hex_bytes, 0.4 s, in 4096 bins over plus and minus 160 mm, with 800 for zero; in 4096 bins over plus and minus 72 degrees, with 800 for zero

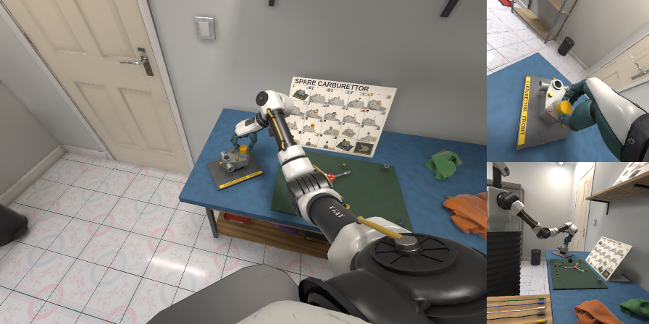R 4 573 565, -7 100 0, -100 -7 7, 23, tips 16 28 124, 24 67 126, 6 66 125, -10 43 56, -22 41 51. Base. Head -26 49. Camera 694, 0 76 65, 100 0 0

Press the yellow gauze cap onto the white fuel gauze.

7FD81577F800800800E9D7E88057FF800800800800800800800800800800800800800800800800800
